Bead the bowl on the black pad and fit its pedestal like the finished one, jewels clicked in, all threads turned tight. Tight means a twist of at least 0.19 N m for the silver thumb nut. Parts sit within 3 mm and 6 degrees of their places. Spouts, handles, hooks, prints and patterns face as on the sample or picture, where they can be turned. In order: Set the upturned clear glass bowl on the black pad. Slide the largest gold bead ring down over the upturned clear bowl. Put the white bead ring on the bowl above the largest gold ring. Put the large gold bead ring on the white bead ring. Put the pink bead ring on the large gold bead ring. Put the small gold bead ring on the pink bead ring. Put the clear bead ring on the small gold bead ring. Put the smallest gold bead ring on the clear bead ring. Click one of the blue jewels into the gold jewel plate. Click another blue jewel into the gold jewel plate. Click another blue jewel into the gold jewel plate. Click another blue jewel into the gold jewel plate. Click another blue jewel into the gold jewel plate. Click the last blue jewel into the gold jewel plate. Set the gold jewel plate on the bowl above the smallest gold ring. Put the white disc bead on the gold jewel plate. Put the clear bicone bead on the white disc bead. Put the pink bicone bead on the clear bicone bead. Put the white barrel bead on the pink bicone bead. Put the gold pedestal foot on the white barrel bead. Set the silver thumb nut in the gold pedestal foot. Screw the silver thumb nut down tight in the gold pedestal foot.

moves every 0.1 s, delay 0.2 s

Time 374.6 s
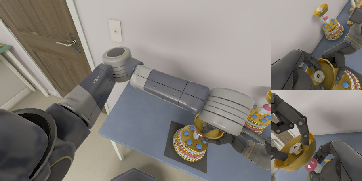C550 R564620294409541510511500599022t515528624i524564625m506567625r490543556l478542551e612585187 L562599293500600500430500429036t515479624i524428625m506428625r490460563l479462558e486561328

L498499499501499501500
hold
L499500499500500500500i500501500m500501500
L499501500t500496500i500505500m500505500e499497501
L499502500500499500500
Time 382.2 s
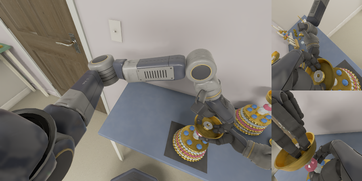C550 R564620294409541510511501599022t515528624i523564625m506567625r490543556l478542551e612585187 L562600294499600500411499546037t516479624i524427625m506427625r490460563l478461557e470569333

L500499500500452500500m501500500l501500501
R498503499 L500499499500452500500
R498504499 L500499500500452500500e538481487
R498505499 L500500500500462500500
R498506500 L499499500501476500500
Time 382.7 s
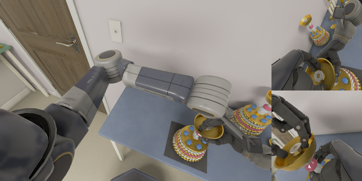C550 R564620294409541510511500599022t516528624i523564625m506567625r490543556l478542551e612585187 L562600293500600500412499452037t516479624i524427625m507427625r490460566l479461560e479564330

R498506500 L498499500500488500500m499500500
L498499500500496500500
hold
L499500500
hold
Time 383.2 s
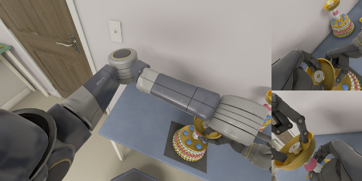C550 R564621295409540510511500599022t517528624i524563625m506567625r490543556l478542551e612586188 L562600294500600500439500421037t516479624i524427625m506427625r490460566l479461560e489561326

hold
L499501500500499500500t499495500i500504500m500504500
L499502501500498500500
L499502501500500500500t500495500i500505500m500504500
L499500500500503500500t500496500i500505500m500504500e497497502
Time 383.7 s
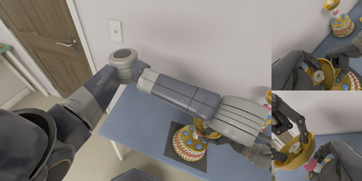C550 R564621295409540510511500599022t517528624i524563625m506567625r490543556l478542551e612586188 L562600294500600500440500420036t515479624i524428625m506428625r490460566l479461560e489561326

L499499500500508500500t500496500m500504500e494497503
L499499500500515500500t500501500i500505500m500504500
L498500499499527500500t500497499i499501500m501500500
L498500499499537500500t500491498i499503499m500502499r500500498l500500498e468508513
L498500499500541499500t501486496i499504498m500504498r500500497
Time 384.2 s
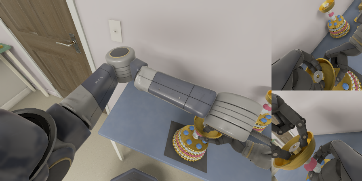C550 R564620295409540510511500599022t518528624i524563625m506567625r490543556l478542551e612586188 L562600294500600500430500428026t515474625i524434626m506433625r490460566l479461560e486560328

L498500500500542499500i499506498m500505498l501500497
L499499500500543500500t501487497m500506498r500500497e477513505
L499499500500541500500t500488497i499507498r500500497l501500498
L499499500500531499500l500500498
L499499500500520499500r500500497l500500498
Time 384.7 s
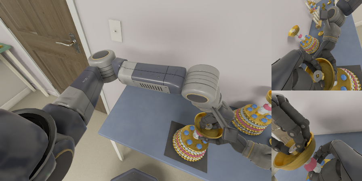C550 R564620294409540510511500599022t518528624i524563625m506567625r490543556l478542551e612586188 L562600294499600500400499497024t516472624i523434625m506433625r490460563l479461557e471567333

L499499500500510500500
L499499500500503500500i499506499r500500497l500499498
hold
hold
L499499500500507500500r499499499l500499498
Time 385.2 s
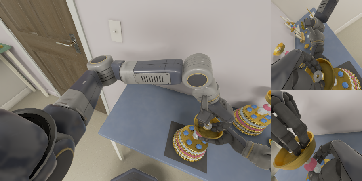C550 R564621294409540510511500599022t518528624i524563625m506567625r490543556l478542551e612586188 L562601294500600500405500530024t516473624i523434625m506433625r491460559l479460553e469571333

L499499500500515500500
L499500500500526500500e510504497
L499500500500536500500t499487497r500499499l500499499
L499499500500540500500
L499499500500539500500
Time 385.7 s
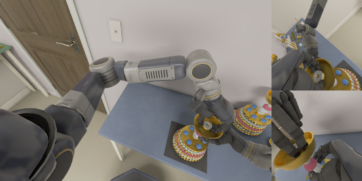C550 R564621295409540510511500599022t518528624i524563625m506567625r490543556l478542551e612586188 L562600294500600500418500557024t516473624i523434625m506433625r490459557l478459551e471572332

L499499499500531500500r500498499e522494493
L499499499500520500500
L499499499500510500500
hold
hold
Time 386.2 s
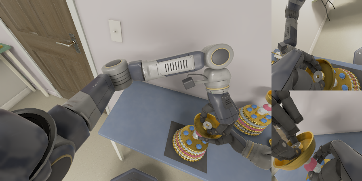C550 R564621294409540510511500599022t518528624i524563625m506567625r490543556l478542551e612586188 L562600294500600500461500592024t515473624i523435625m506434625r490457556l478458551e482572328

L499500499500501500500t499490498i500504499m500504499
Lt500497500i500501500m500501500
L499499499t500501500i500499500m500499500
L499499500501498500500t500502500i500498500m500498500
L499498500501492500500t500503500i500496500m500496500
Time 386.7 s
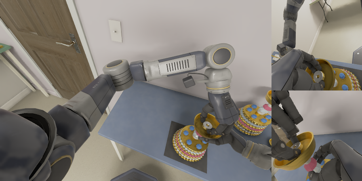C550 R564621294409540510511500599022t518528624i524563625m506567625r490543556l478542551e612586187 L562600294500600499463501593025t515474625i524434625m506434625r490457556l478458551e483572328

L499498500500484500500t500503500i500495500m500495500
L499499500500470500500t500504500i500495500r500502504l500502504
L498500500501458500500i500496500m500497500r500501504l500501503e471499510
L498500499500454500500t500501499r500502507l501502506
L499500499500454499500r500500504l500501503
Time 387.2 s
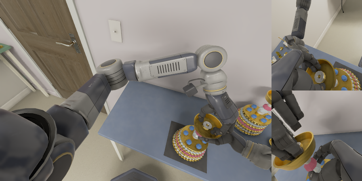C550 R564621295409540510511500599022t518528624i524563625m506567625r490543556l478542551e612586188 L562600294499600500433499574035t515479625i524429625m506428625r490458558l478459553e477573330

L500500499500454499500m500498500r500500503l500500503e492493503
L499500499499454500500m500499500r500500502l500500502e503496500
L499500500499453500500
L500499500500452500500r500500502
L500499500500452500500r500500502l500500501e535481490
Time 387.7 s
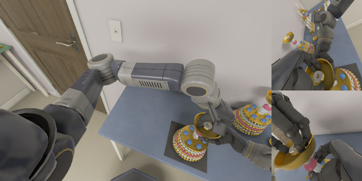C550 R564621295409540510511500599022t518528624i524563625m506567625r490543556l478542551e612586188 L562600294500600500400500495037t515479624i524427625m506427625r490459564l478460558e470569333

L500500500500453500500r500501501e539477486
L500500500501462500500r500501501
L499499501501476500500t500499501i500503500m500502501l501501501
L498500500500487500500t500496500i500505500m500504500
L498502500499494500500t500496500i500505500m500505500
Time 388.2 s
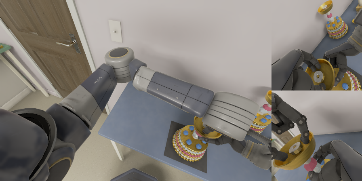C550 R564621295409540510511500599022t518528624i524563625m506567625r490543556l478542551e612586188 L562600294500600500434501425037t515479624i524427625m506427625r490460566l478460559e486561328

L499502500500499501500t500495500i500505500m500505500
L499501500500502501500t500496500i500505500m500505500
L499500500500507500500t500496500i500505500m500502500e493497504
L499500500500513500500t500499500i500501500
L498500499500525500500t500494499i499503499m500503499r500500499l500500499
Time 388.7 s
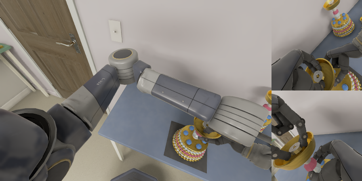C550 R564621295409540510511500599022t518528624i524563625m506567625r490543556l478542551e612586188 L562601294500600500438500421026t515474624i524434626m506433626r490460566l479461560e489561326

L498500499499536500500t500489497i499505498m500505498r500500497l500500497
L498500500499541500500t500487497i499506498m500507498l501500497e466510512
L498500500500542499500r500500497
L498499500500542499500t500488497i499507498m500507498r500500497l501499497
L499499500500542500500
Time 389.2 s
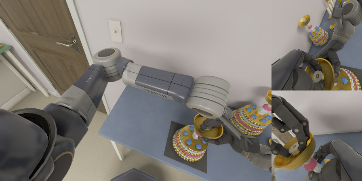C550 R564621295409540510511500599022t518528624i524563625m506567625r490543556l478542551e612586188 L562601294499600500405499469023t516473624i524435625m506433625r490460563l479461557e476563332

L499499500500534500500r500500497l500500498
L499499500500522499500r500500497l500500498e497506500
L499499500500511499500
L499499500500504500500
Lr499499498l500499499
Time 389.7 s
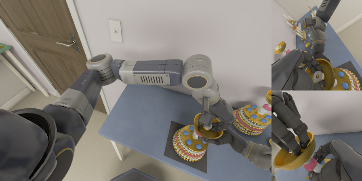C550 R564621294409540510511500599022t518528624i524563625m506567625r490543556l478542551e612586188 L562600294500600500404500528023t516473624i524435625m506434625r491460559l479461553e469570333

hold
hold
L499499500500505500500t499487497r500499499l500499499
L499499500500513500500
L499500500500524500500
Rm500491497 L499500500500534500500r500498499
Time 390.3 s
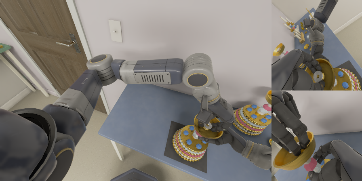C550 R564621295409540510511500599022t518528624i524563625m506567625r490543556l478542551e612586188 L562600294500600500406500533023t516473624i524435625m506434625r490459557l479459552e469570333

L499500500500540500500
L499499500499541500500e526499492
L499499500499533500500
L500499499500522499500
L499499499500511500500
